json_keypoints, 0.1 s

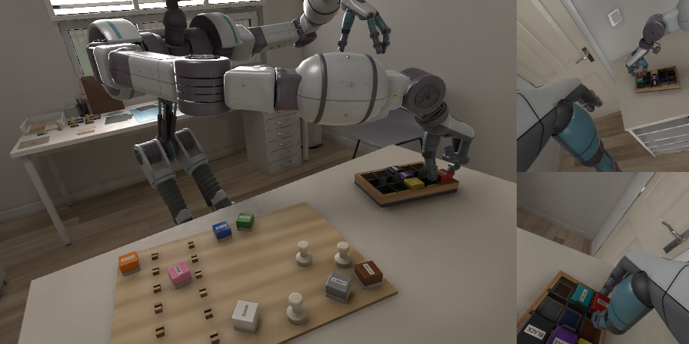R 920 211 53, 3 1 -100, 55 83 2, 16, tips 21 31 154, 23 81 155, 9 55 82. L 564 423 324, 0 0 -100, -100 0 0, 119, tips 22 14 152, 30 -130 154, 6 -130 154. Camera 1090 -558 425, -67 59 -44, 70 71 -10
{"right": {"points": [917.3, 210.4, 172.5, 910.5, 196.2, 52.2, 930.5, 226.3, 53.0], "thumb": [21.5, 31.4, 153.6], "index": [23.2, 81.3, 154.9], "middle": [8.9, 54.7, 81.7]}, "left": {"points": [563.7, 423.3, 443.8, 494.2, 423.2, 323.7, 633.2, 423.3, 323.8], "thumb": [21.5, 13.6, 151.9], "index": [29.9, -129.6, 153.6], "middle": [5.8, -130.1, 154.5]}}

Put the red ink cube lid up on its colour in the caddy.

{"right": {"points": [917.4, 210.5, 170.5, 914.6, 202.4, 50.4, 926.3, 219.9, 50.8], "thumb": [22.5, 35.5, 152.5], "index": [23.2, 78.3, 153.9], "middle": [8.9, 54.7, 81.6]}, "left": {"points": [564.0, 423.3, 443.5, 494.5, 423.3, 323.5, 633.5, 423.3, 323.5]}}
